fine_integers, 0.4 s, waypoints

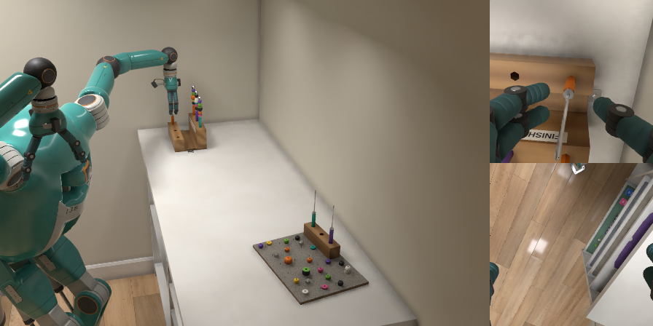R 278 -284 1166, -1 0 -100, 47 88 0, 126, tips 0 -75 146, 12 74 147, -12 74 147. L 144 789 925, 3 -5 -100, -50 86 -5, 38, tips 0 28 145, 12 -27 147, -12 -27 147. Base. Camera 1066 -1375 1772, -24 87 -43, 96 27 0
27834,-28381,116622,-7614,-30411,25,12610,0,-7489,14558,1151,7365,14673,-1151,7365,14673,14379,78947,92499,-8145,30194,-814,3814,0,2816,14527,1152,-2700,14667,-1152,-2716,14671,0,0,0

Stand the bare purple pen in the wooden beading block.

27831,-28404,116614,-7614,-30410,18,12610,0,-7487,14560,1152,7360,14675,-1151,7360,14675,15889,76983,100855,-7876,30385,-91,4032,0,2907,14522,1151,-2828,14660,-1151,-2843,14665,2,-11,0
